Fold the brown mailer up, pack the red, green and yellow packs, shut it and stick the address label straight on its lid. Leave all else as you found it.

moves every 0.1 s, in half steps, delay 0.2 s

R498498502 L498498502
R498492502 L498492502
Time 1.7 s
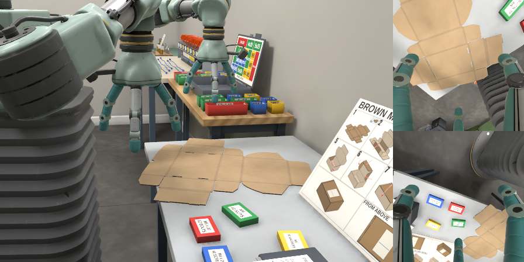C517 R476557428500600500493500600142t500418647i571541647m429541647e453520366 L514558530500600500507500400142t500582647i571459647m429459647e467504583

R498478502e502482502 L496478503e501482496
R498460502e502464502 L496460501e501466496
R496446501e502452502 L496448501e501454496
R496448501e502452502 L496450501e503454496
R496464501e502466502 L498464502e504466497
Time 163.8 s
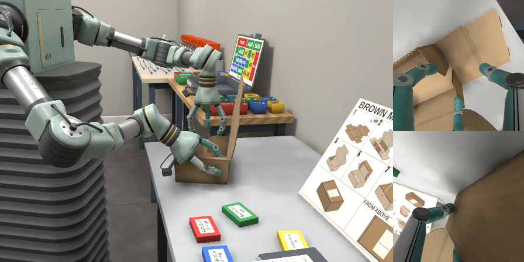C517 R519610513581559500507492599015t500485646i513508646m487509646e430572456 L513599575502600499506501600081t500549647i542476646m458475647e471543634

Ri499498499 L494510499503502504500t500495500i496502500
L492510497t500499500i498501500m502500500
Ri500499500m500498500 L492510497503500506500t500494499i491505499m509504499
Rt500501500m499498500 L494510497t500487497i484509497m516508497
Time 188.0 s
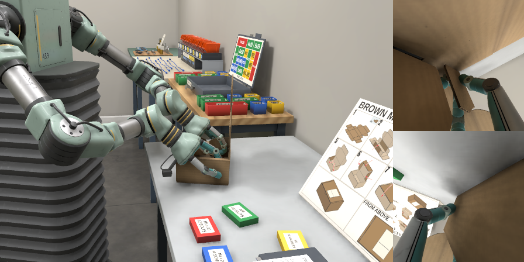C517 R519612512579561495510495599010t500486646i510508646m492509645e431573458 L526614565575566493510498599000t500509645i504496645m494496646e458568634

R492540499t500501500m497498501e482516498
R494524499i500498500
R496510499t500503499i499497499m500497500
R498492498
R500478498t500502499i500498500m500497500
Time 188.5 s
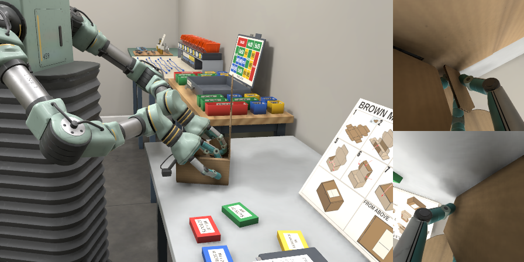C517 R518613512577564497511492599011t500485647i509508646m489509646e432571458 L526614565575566493511498599000t500509645i504496645m494496646e458568635

R500476498i501498500
Ri500499500m498498500
Rt500501499
Rt500501500
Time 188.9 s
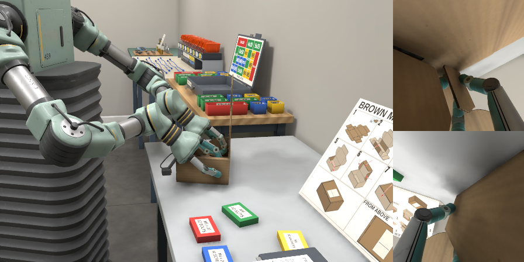C517 R518610512579561496511491599012t500486647i511508647m490509646e431572457 L526614565575566493510498599000t500509645i504496645m494496646e457568635

hold
hold
Ri500499500m499498500
Rt500500499m500499500
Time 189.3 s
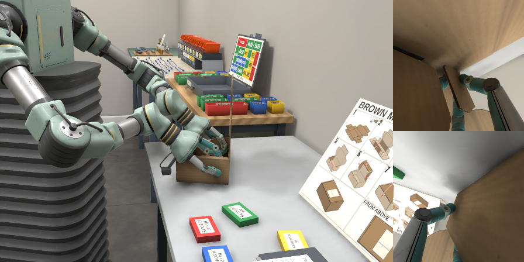C517 R518610512580559496511491599013t500486647i511508647m489510646e430572457 L526614565575566493510498599000t500509645i504496645m494496646e457568635

Rt500499500i501500500m499500500
Rt500497500i502501500m498501500
Rt500496500i503501499m496501500
Rt500495500i503502499m495502500
Rt500493500i508503499m491502500
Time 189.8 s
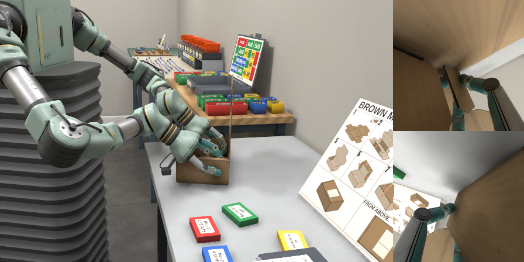C517 R518610512581559496511491599017t500484647i513510648m489511647e430572457 L526614565575566493510498599000t500509645i504496645m494496646e457568635

Ri508502499m490501500
Ri508501500m491500500
Rm493499500
Ri504499500
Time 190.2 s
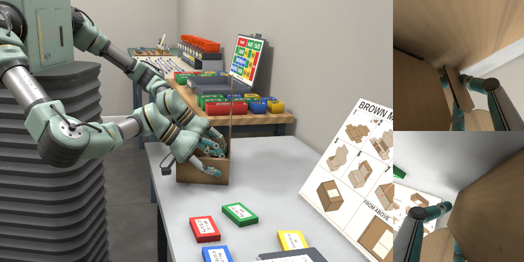C517 R518609511581559496511491599032t500477647i520513646m480513646e430572457 L526614565575566493510498599000t500509645i504496645m494496646e457568635

Ri502498500
Rm499499500
Ri500497500m501499500
hold
Ri499497500m502498500
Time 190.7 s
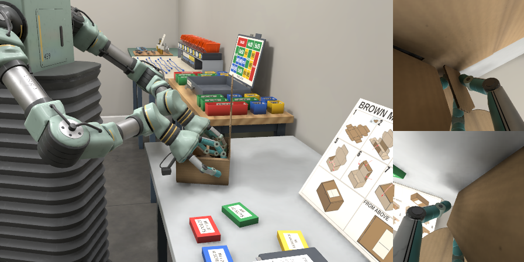C517 R518609511581559496511491599037t500476647i523513646m475513646e430572457 L526614565575566493510498599000t500509645i504496645m494496646e457568635

Rm503498500
Ri498497500
Rm503498500
Rt500495500i502500500m498501500
R494496501500502502500t500490500i508503500m492505500
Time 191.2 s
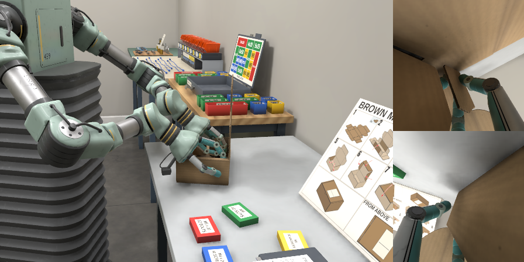C517 R518609512581559496511491599034t500476647i522512647m477512647e430572457 L526614565575566493510498599000t500509645i504496645m494496646e457568635

R490494501498504502500i510504499m491506499
R484490502499506504500i509504499
R482490504499506504500i506503499m498502500
R480490505499508504500m501500500
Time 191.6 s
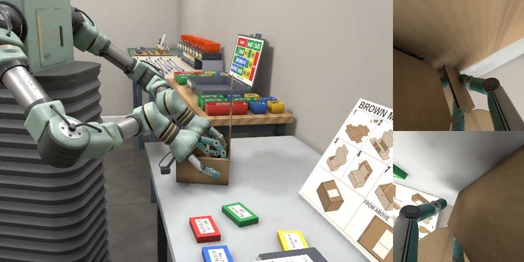C517 R517609511580559494513492599053t500467647i530517646m470517646e430573457 L526614565575566493510498599000t500509645i504496645m494496646e457568635

R482488502499510504500
R482480504499514506500
R484472504497520508500i499499500
R486472504499524508500i498498500
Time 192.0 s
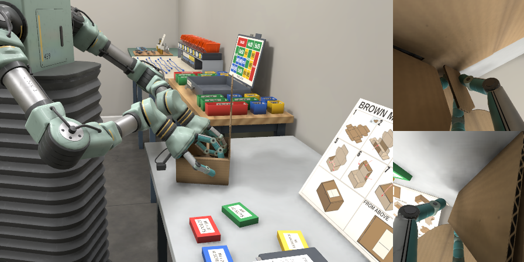C517 R514607512578561490518493598055t500466647i533519646m470517646e430574459 L526614565575566493510498599000t500509645i504496645m494496646e457568635

R490474501499526508500i497498500
R491480495501526508500i497497501e514512543
R493486491501526508500i497497501
R495496493501520506500i497497500
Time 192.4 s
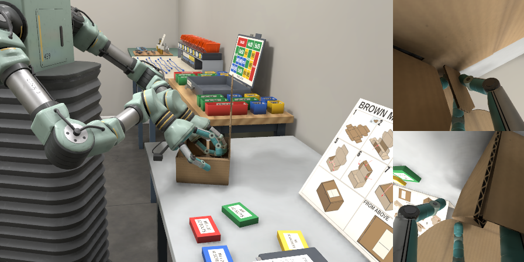C517 R512603512574565480531494595054t500466647i532519646m470517646e431577466 L526614565575566493510498599000t500509645i504496645m494496646e457568635

R497504494i496497500
R500510498i496496499
R500512498
R500514498i498496499
